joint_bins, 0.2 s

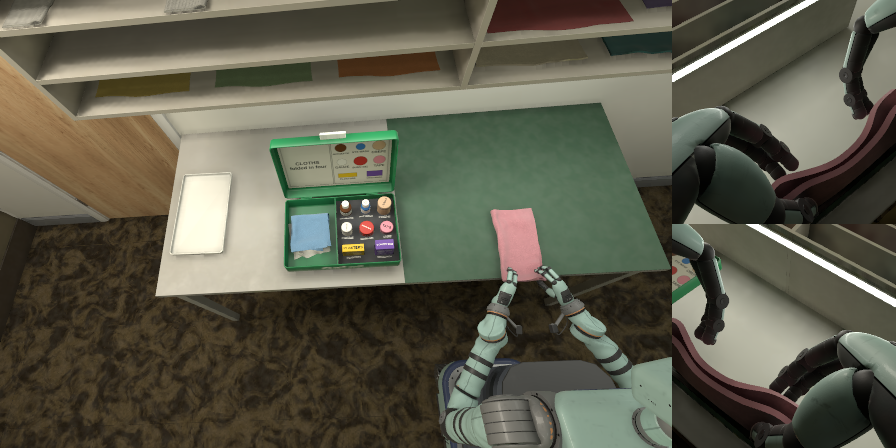R joints 1 13 -29 116 -45 -12 61, 460 -43 27, 74 40 -54, 52 15 84, 25, tips 13 21 104, 18 58 105, 3 60 105. L joints 0 12 -28 117 -40 -11 55, 460 49 26, 75 -39 -54, -53 15 -84, 25, tips 13 -21 104, 18 -58 105, 3 -60 105. Torso joints 184. Base. Camera 176 547 1209, 40 5 -92, -3 -100 -7

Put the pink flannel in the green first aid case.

128 128 128 128 128 128 128 72 128 127 129 128 126 128 128 126 128 129 128 128 128 128 128 128 69 128 128 128 128 130 128 128 130 128 128 128 128 128
